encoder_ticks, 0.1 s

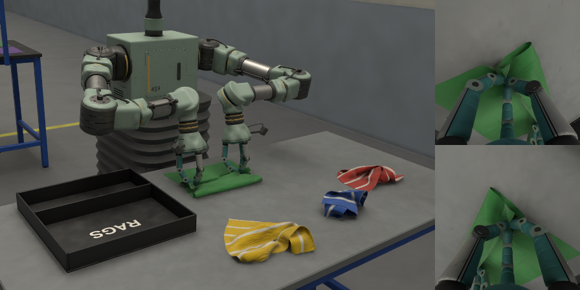R joints 80 31 -92 128 -153 113 62, 426 -104 25, 26 -1 -97, -96 4 -26, 2, tips 0 -3 147, 8 8 147, -10 6 143. L joints 81 26 -93 125 -152 111 60, 430 72 24, 26 -1 -97, 96 -3 26, 3, tips 0 1 146, 9 -9 146, -12 -7 142. Torso joints 346. Base. Camera 1557 -945 655, -73 59 -34, 62 78 4
2956,2404,1006,3503,305,3332,2750,2,0,-3,147,8,8,147,-10,6,143,2965,2349,995,3467,317,3312,2734,3,0,1,146,9,-9,146,-12,-7,142,346,0,0,2048

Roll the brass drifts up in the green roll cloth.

2956,2404,1005,3507,303,3333,2752,22,0,18,132,-19,-11,124,9,-5,130,2966,2350,995,3470,317,3314,2736,19,0,-18,132,-17,10,125,7,4,130,346,0,0,2048
